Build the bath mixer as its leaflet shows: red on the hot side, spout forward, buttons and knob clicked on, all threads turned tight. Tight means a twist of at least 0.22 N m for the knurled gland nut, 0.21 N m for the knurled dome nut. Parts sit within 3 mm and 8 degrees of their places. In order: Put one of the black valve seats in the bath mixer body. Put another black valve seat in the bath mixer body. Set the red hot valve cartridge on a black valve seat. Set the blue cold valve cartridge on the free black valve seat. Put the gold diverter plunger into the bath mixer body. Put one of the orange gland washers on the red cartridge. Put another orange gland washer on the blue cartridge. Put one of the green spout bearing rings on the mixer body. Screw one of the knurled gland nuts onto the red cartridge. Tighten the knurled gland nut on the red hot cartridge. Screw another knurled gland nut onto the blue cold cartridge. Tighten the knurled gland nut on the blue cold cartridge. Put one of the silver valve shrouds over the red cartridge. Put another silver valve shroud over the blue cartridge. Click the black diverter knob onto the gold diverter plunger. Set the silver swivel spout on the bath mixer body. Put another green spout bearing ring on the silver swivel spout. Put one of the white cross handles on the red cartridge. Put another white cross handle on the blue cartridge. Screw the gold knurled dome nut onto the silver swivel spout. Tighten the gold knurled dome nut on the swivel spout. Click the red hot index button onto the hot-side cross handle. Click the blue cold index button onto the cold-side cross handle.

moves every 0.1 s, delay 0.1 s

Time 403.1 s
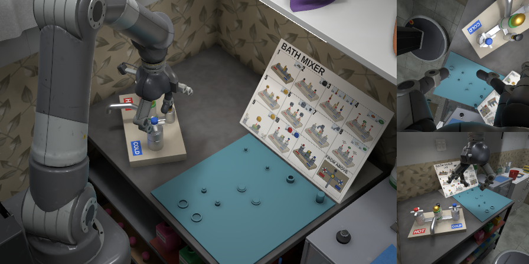C545 R472775542500600500546500589060t500457666i530624657m500541669r470625657e445642472

hold
hold
hold
hold
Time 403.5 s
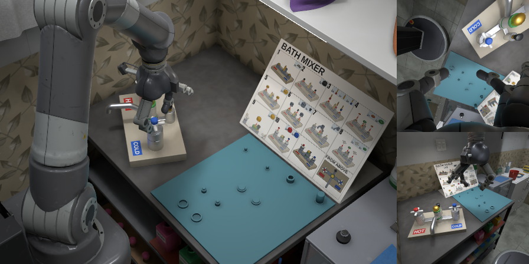C545 R473775543500600500546500589060t500457666i530624657m500541669r470625657e445642472

hold
hold
hold
hold
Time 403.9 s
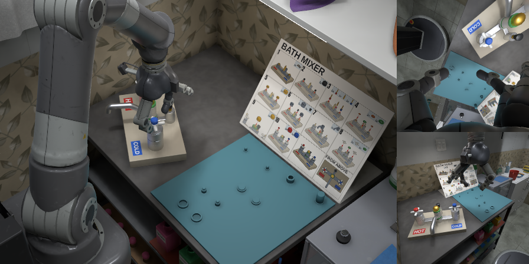C545 R473775543500600500546500589060t500457666i530624657m500541669r470625657e445642472

hold
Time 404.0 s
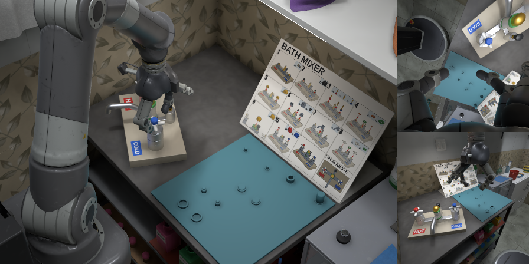C545 R473775543500600500546500589060t500457666i530624657m500541669r470625657e445642472

hold
R499500500
hold
hold
hold
hold
hold
hold
hold
hold
R501500499
done
